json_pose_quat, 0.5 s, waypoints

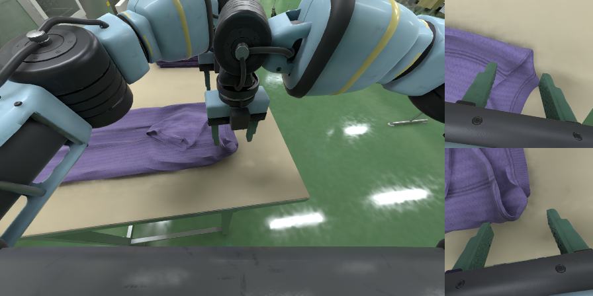R 454 -26 885, 0 0 -100, 15 -99 0, 70. L 661 11 879, 1 2 -100, 13 -99 -2, 55. Base. Head 0 55. Camera 224 0 1171, 57 0 -82, 0 -100 0
{"right": {"position": [0.454, -0.026, 0.885], "rotation": [0.002, 0.997, 0.074, 0.001], "gripper": 0.070}, "left": {"position": [0.661, 0.011, 0.879], "rotation": [0.009, -0.998, -0.065, -0.006], "gripper": 0.055}, "base": [0.000, 0.000, 0.000], "head": [0.000, 0.961]}

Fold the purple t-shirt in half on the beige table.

{"right": {"position": [0.452, -0.018, 0.826]}, "left": {"position": [0.666, -0.001, 0.827], "rotation": [0.037, -0.996, -0.070, -0.035]}}
